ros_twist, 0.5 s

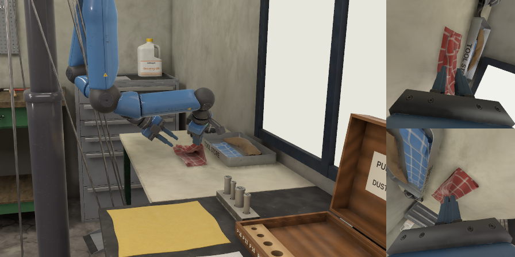R 409 -79 893, 9 60 -80, -66 -56 -50, 2. L 351 75 858, 79 -3 -61, 61 -2 79, 23. Base. Camera -31 -1522 1289, 27 93 -23, 96 -28 1

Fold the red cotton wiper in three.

right_twist: {linear: {x: 0.000, y: 0.000, z: 0.000}, angular: {x: 0.00, y: 0.00, z: 0.00}}
right_gripper: {position: 0.000}
left_twist: {linear: {x: -0.003, y: -0.070, z: 0.010}, angular: {x: -0.05, y: -0.02, z: -0.17}}
left_gripper: {position: 0.018}
cmd_vel: {linear: {x: 0.000, y: 0.000}, angular: {z: 0.000}}
